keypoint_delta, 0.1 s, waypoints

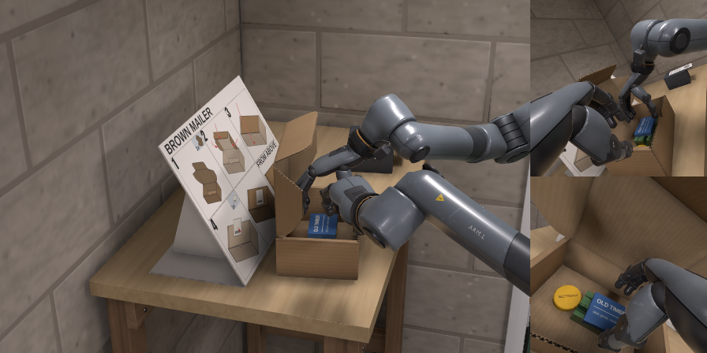R 104 696 1350, -7 99 -7, -97 -6 22, 71, tips 17 3 124, 28 90 124, 6 90 125, -16 90 121. L 137 627 1182, -6 81 58, 35 56 -75, 31, tips 17 -23 123, 26 -71 124, 6 -70 125, -15 -70 121. Base. Camera 773, -1 42 91, 100 2 0

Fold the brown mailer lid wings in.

R519461522492496481504500491t500502500i500498500m500499500r500499500 L490466503503499498487511484t500497499i500503500m500502500r500501500 B500500500
